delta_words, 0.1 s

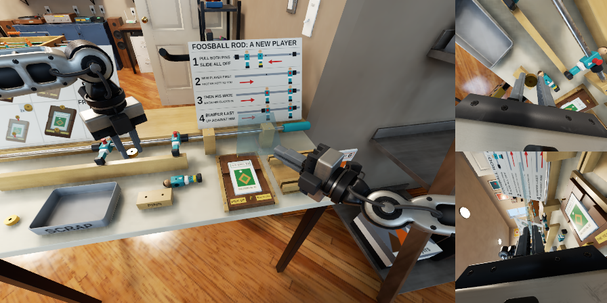R 124 293 318, -65 9 75, 11 99 -2, 5. L -243 309 344, 0 100 0, 73 0 68, 24. Base. Head 7 42. Camera 456, 0 67 74, 100 0 0

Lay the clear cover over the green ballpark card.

R left 6 down 28 near 14 tipnear 4 ccw 7 tipleft 3 close 5 L right 42 up 1 away 11 cw 4 close 11
